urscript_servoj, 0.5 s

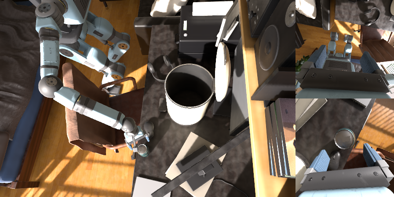R joints 85 76 -119 65 -99 44 -121, 537 -848 139, 21 -34 -92, -85 -53 0, 94. L joints 126 15 -94 87 -55 97 -107, 511 0 650, 0 0 -100, 0 -100 0, 94. Torso joints 344. Camera 754 -1020 1237, -16 37 -92, 99 11 -13
servoj([1.4823, 1.3187, -2.0782, 1.1396, -1.7266, 0.7688, -2.1176]) # right
rq_move(0) # right
servoj([2.2016, 0.2621, -1.6371, 1.5256, -0.9654, 1.6952, -1.8598]) # left
rq_move(0) # left
set_torso([0.344])

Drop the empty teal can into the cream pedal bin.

servoj([1.2920, 1.1663, -2.0353, 0.8402, -1.4822, 0.6584, -2.3205]) # right
rq_move(30) # right
servoj([2.2020, 0.2630, -1.6367, 1.5272, -0.9653, 1.6950, -1.8590]) # left
